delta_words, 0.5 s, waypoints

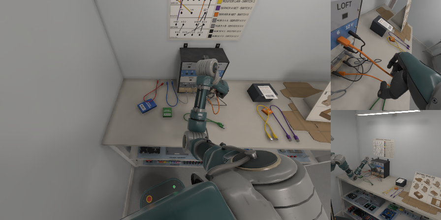R 276 490 449, 0 100 8, 100 0 -2, 25, tips 17 19 106, 16 74 108, 6 43 74, -10 40 66, -22 39 60. Base. Camera 633, 0 82 57, 100 0 0

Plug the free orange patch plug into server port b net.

R right 1 down 28 away 3 tipaway 0 open 1t500500500i500500500m500500500r500500500l500500499 B500500500
